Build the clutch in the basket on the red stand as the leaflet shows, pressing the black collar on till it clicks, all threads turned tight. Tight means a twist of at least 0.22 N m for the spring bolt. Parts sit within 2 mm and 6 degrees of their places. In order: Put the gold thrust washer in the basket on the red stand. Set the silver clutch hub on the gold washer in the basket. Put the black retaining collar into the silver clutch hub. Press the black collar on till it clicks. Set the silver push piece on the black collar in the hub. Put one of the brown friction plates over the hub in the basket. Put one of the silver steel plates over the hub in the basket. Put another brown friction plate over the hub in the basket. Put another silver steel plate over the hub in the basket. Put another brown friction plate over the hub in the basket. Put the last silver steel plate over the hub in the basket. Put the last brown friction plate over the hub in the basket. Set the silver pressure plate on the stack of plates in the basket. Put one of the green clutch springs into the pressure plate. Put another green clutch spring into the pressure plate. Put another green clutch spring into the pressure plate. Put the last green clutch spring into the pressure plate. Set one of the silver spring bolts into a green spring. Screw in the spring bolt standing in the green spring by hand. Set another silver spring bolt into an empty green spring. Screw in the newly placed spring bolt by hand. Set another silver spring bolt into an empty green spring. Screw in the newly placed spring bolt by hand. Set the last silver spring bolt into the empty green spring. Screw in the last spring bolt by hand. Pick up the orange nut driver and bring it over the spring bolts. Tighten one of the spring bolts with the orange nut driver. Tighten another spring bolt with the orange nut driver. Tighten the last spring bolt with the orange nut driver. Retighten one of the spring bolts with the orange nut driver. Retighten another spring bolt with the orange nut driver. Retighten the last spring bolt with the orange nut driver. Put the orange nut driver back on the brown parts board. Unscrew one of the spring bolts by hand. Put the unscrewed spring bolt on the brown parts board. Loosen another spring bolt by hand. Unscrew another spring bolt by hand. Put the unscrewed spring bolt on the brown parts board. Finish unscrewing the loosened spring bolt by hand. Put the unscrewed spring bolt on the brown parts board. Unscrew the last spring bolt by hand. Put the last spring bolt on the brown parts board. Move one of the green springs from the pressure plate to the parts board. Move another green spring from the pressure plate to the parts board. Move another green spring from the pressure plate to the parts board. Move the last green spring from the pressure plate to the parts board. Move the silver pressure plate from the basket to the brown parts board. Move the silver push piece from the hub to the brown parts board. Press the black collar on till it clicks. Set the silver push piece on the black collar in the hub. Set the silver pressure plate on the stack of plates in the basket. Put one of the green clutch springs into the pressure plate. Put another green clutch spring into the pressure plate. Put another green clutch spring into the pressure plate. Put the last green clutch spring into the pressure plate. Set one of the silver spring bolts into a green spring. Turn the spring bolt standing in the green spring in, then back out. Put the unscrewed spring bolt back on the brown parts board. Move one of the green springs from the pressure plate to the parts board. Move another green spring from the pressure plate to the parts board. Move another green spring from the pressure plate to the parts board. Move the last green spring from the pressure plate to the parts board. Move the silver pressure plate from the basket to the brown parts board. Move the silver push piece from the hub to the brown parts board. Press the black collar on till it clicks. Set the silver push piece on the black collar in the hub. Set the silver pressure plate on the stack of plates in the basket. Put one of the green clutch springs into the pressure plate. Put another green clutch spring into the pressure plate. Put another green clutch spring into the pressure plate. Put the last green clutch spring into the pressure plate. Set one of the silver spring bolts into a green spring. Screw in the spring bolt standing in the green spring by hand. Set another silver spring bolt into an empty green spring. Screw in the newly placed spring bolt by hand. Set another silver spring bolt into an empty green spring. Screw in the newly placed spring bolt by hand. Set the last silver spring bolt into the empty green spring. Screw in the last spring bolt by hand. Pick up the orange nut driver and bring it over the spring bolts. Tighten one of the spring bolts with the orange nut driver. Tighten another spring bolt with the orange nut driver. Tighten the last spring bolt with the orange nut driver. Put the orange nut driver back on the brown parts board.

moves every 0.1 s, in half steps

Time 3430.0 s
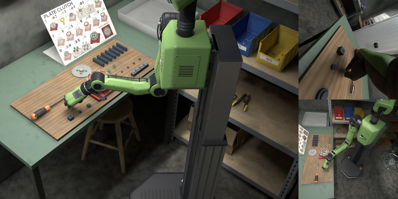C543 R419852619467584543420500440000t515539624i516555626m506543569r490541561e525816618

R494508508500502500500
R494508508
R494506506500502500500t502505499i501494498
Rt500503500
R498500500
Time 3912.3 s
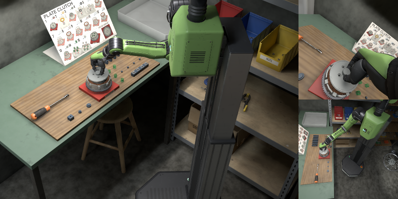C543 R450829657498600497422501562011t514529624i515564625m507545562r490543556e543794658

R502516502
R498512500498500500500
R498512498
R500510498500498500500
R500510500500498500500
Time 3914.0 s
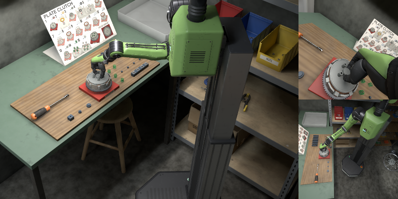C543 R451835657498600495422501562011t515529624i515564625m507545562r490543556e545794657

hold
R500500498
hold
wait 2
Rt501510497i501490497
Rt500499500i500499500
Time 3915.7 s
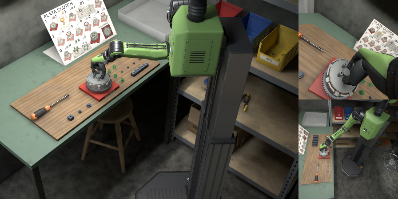C543 R451835657497600495422501562020t515522624i515572626m506543573r490540566e545794657

Rm500500502
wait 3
R500496500
R500490498
R500480498
R500470500502500500500
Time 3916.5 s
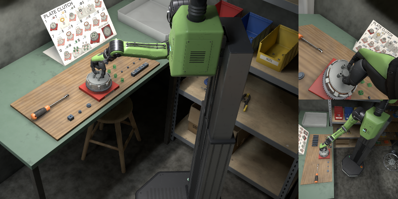C543 R451832657497600495422500563020t515522624i515572626m506543574r490540566e545794657

R502464500504500500500
R500464500504500502500
R500474498
R500488498
hold
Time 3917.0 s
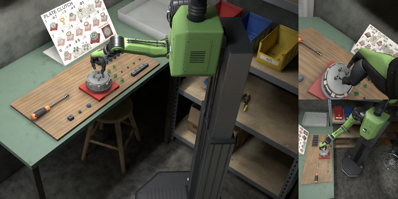C543 R451826657496600497422498563020t515522624i515572626m506543574r490540566e544793659

R500500500
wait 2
R500496500
R500482500e500482500
R500464500e500464500
R500454500e500454500
R500456500e500456500
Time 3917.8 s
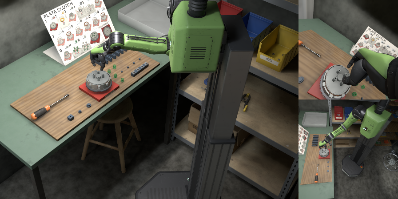C543 R451820657496600497422498563020t515522624i515572626m506543574r490540566e543787659

R500466500e500460498
R500482500
hold
hold
hold
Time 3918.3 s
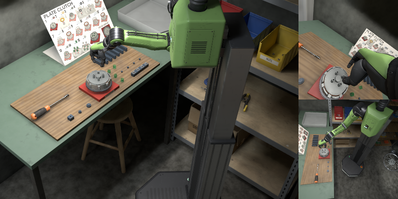C543 R451815657496600497422499563020t515522624i515572626m506543574r490540566e544782659

hold
B500500497
B500500485
B500500466
R502500502 B500500448
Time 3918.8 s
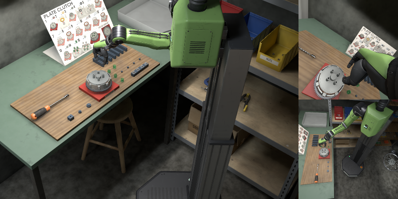C543 R455815664496600498426498567020t515522624i515572626m506543574r490540566e547782660

B500500437
R504500502 B500500433
B500500437
B500500447
B500500462
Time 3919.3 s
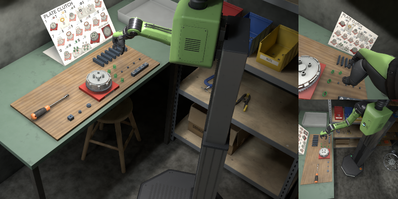C543 R477815685495600499442498581020t515522624i515572626m506543574r490540566e565782662

B500500481
R498498498
R496498498
hold
hold
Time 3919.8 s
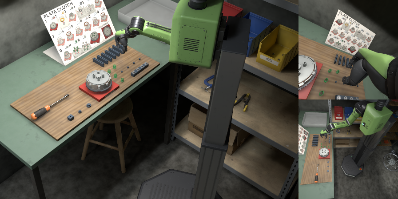C543 R478815686495600499443498582020t515522624i515572626m506543574r490540566e568782662

hold
R496508504t500502500i500496500
R493520510500498500500t500503500i500495499
R485538519500496498500t500509499i501489498m500501498r500501498
R482556529502496496500t500502500i500496499m500501500r500501500
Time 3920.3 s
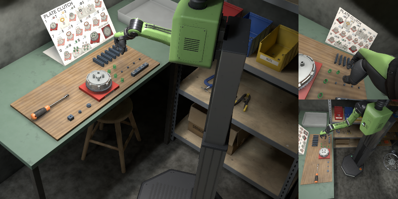C543 R476820689496600499442499581011t515528624i516564625m506544573r490540565e566782661

R476570537502494496500t501507498i501492498m500500498r500500498
R476576541502494496500t500497501i499505501m500500501r500500501
R478574541502494498500
R482566535502494498500
R487548527
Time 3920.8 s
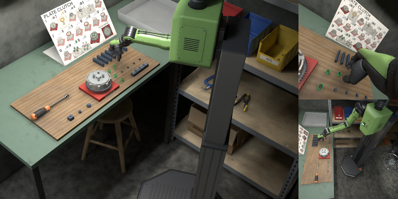C543 R471839699500600499438500578015t515526625i515568625m506544574r490541566e558783660

R493530518502498500500
R497512510
hold
R502498500500500500500
hold
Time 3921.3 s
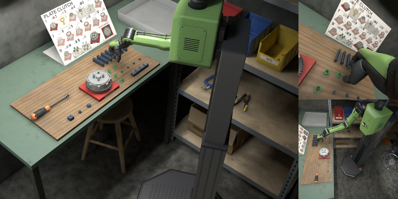C543 R470841700500600500437500578015t515526625i515568625m506544574r490541566e556783660

R500500500
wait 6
R502498502
hold
R500500500
hold
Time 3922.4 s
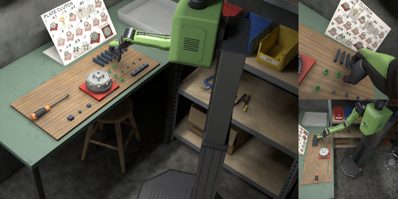C543 R470841701500600500437500578015t515526625i515568625m506544574r490541566e556783660

R500502500
R498512498500496500500
R496524496500494500500
R492538494500490500500
R492544492500490500500
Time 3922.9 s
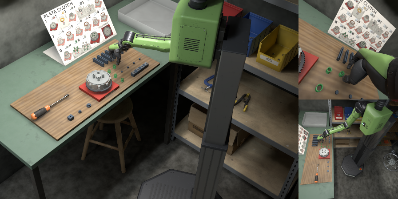C543 R469847700500600500434500575015t515526625i515568625m506544574r490541566e555784659

R494540494500492500500
R498530498
R502516500500498500500
hold
R500500500
hold
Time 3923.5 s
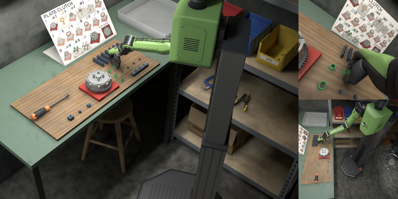C543 R469853699500600500431500573015t515526625i515568625m506544574r490541566e553785657

Rt500507500i500495500
hold
Rt500507500i500495500
Rt500506500i501495500
Rt500505500i501495500
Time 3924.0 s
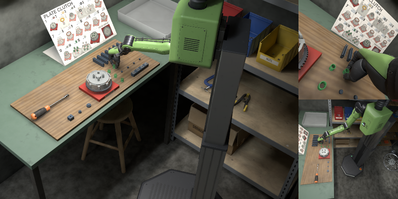C543 R469853699500600500431500573004t515534625i516562626m506544574r490541566e553785657

Rt500502500i500498500
Rt500505498i500495498m500500499r500500499
Rt501508497i501492497m500500497r500500497
R500494500
R500482500500502500500t501509497i501492498m500500497r500500497
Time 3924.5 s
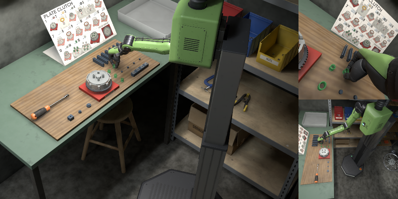C543 R468852699500600500432500573003t515535624i516561625m506544571r490541563e553785657

R498470496t501508498i501493499m500500497r500500497
R495462490500502500500t500503500i500498500m500500497
R487458475500496500500m500500497r500501498
R475456455500488500500t499498501i500501501m500500505r500499505
R478470461500488500500t499502501i500499501
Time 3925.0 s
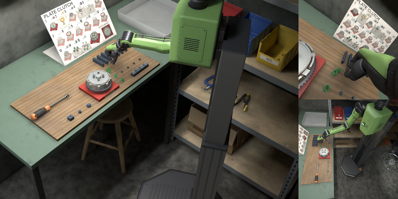C543 R465842693500600500429500570000t515540624i516556625m506544571r490540563e554785656

R489488483i500498501
Rt500503500i500496500m500500502
hold
R500500500500500500500t501506498i501494498m500500499r500501499
Rt501508498i501493498m500500497r500500497
